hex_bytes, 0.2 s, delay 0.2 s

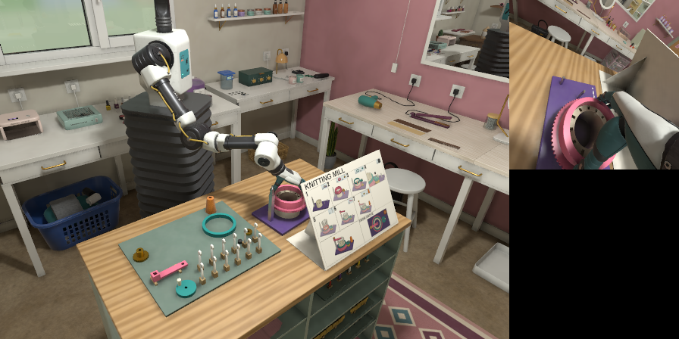R 150 778 1145, -1 100 3, 98 0 22, 96, tips 16 -23 118, 21 114 120, 4 114 121, -12 111 120, -27 105 102. Base. Camera 1672, 1 51 86, 100 -2 0

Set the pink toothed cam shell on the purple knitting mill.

7FC80383480080080000081380780A7FE7EC80C800800800800800800800800800800800800
